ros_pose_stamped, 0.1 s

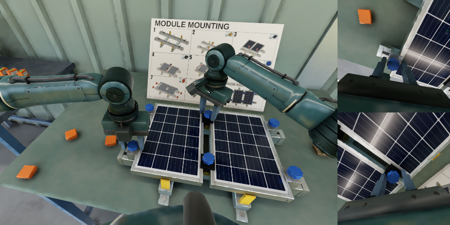R 537 -67 125, 0 -1 -100, 65 76 -1, 41. L 366 157 123, 0 0 -100, 13 -99 0, 41. Base. Head 8 43. Camera 111 12 510, 72 11 -68, 15 -99 0
right_pose: {position: {x: 0.5370, y: -0.0670, z: 0.1245}, orientation: {x: 0.347, y: 0.938, z: -0.005, w: 0.003}}
right_gripper: {position: 0.0406}
left_pose: {position: {x: 0.3657, y: 0.1574, z: 0.1230}, orientation: {x: -0.998, y: -0.063, z: 0.001, w: 0.000}}
left_gripper: {position: 0.0406}
base: {forward: 0.0000, left: 0.0000, turn_left: 0.000}
head: {pan: 0.148, tilt: 0.750}

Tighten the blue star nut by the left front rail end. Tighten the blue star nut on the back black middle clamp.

right_pose: {position: {x: 0.5371, y: -0.0670, z: 0.1245}, orientation: {x: 0.088, y: 0.996, z: -0.006, w: 0.001}}
left_pose: {position: {x: 0.3656, y: 0.1573, z: 0.1231}, orientation: {x: -0.945, y: -0.327, z: -0.003, w: 0.001}}
base: {forward: 0.0001, left: 0.0000, turn_left: 0.000}
